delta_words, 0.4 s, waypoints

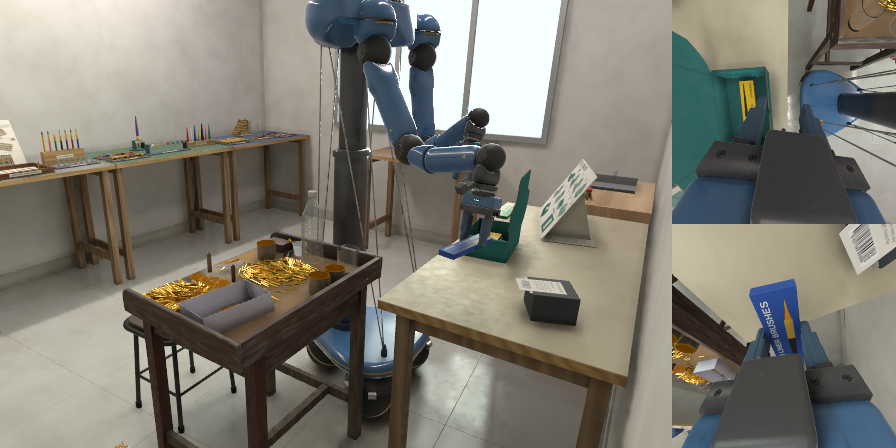R 379 419 1192, -15 97 -17, 68 -2 -74, 45. L 463 339 1651, -26 89 -37, -72 8 69, 49. Base. Camera 596, 1 30 95, 100 -2 0

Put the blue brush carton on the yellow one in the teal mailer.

R right 26 up 3 away 132 tipaway 1 ccw 10 tipleft 1 close 2 L right 129 down 10 away 38 tipaway 5 ccw 6 tipright 5 close 5 B500500500
